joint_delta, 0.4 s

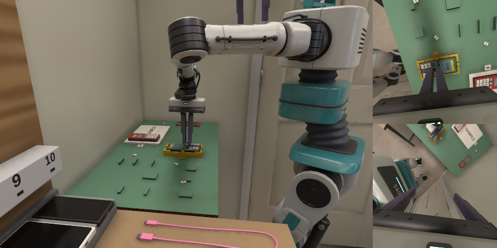R joints 153 7 -106 76 151 -108 0, 313 -27 504, -4 -11 -99, 92 -40 1, 128. L joints 91 60 -110 114 -98 72 -6, 401 280 53, 0 0 -100, 88 48 0, 9. Torso joints 388. Base. Camera -126 938 388, 60 -74 -30, -78 -63 0

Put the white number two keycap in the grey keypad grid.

R500501500503500502501500 L485499510500495501525499 T501 B500500500
